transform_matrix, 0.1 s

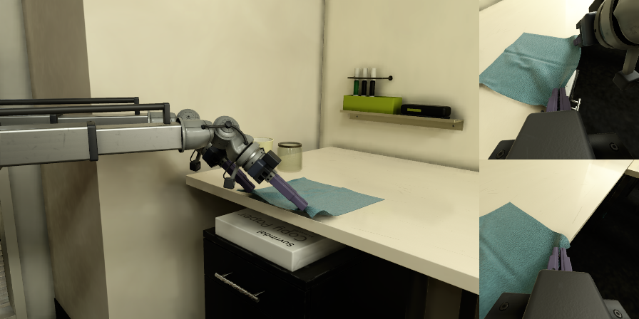R 819 -562 770, 41 -64 -65, -84 -54 0, 2. L 820 -385 770, 30 -70 -65, -92 -39 0, 2. Camera 149 -1140 1068, 63 74 -22, 76 -65 0
right matrix: 0.349 -0.841 0.414 0.819 -0.544 -0.541 -0.641 -0.562 0.763 -0.002 -0.646 0.770; gripper: 0.002
left matrix: 0.253 -0.921 0.296 0.820 -0.594 -0.389 -0.704 -0.385 0.764 0.002 -0.646 0.770; gripper: 0.002

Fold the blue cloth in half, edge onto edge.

right matrix: 0.335 -0.841 0.425 0.793 -0.522 -0.541 -0.660 -0.540 0.785 -0.001 -0.620 0.777; gripper: 0.005
left matrix: 0.245 -0.921 0.302 0.793 -0.568 -0.389 -0.725 -0.361 0.785 0.006 -0.619 0.777; gripper: 0.005
